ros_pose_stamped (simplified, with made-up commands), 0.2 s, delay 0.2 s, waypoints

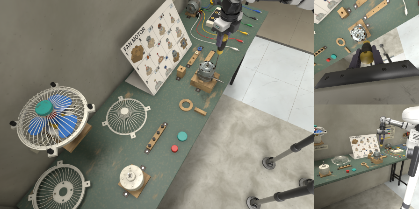R 719 -91 275, 0 -1 -100, -32 -95 1, 31. Base. Camera 563 596 913, 31 -39 -87, -84 -53 -6
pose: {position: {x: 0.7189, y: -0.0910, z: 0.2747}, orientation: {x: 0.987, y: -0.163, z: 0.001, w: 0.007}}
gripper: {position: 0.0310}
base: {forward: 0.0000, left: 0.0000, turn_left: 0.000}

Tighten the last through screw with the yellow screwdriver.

pose: {position: {x: 0.7188, y: -0.0907, z: 0.2743}, orientation: {x: 0.943, y: 0.334, z: -0.001, w: 0.006}}
gripper: {position: 0.0214}
base: {forward: 0.0000, left: 0.0002, turn_left: 0.000}
